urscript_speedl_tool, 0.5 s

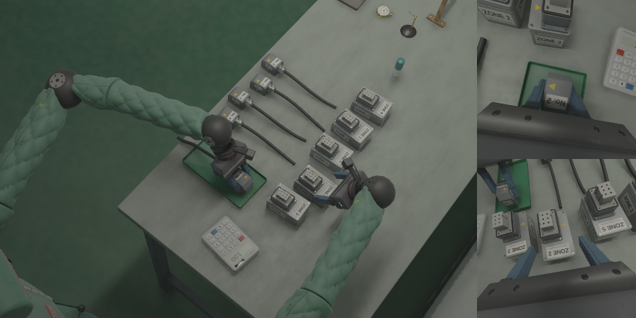R 292 1783 808, -49 76 42, 65 0 76, 84. L 47 1830 842, 37 87 -34, -66 -1 -75, 42. Camera 1862, 2 89 45, 100 -2 0

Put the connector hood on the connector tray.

speedl(in_tool([0.024, -0.001, -0.152, 0.00, 0.00, 0.00]), a=5) # right
rq_move(61) # right
speedl(in_tool([-0.008, 0.001, 0.015, 0.00, 0.00, 0.00]), a=5) # left
rq_move(181) # left
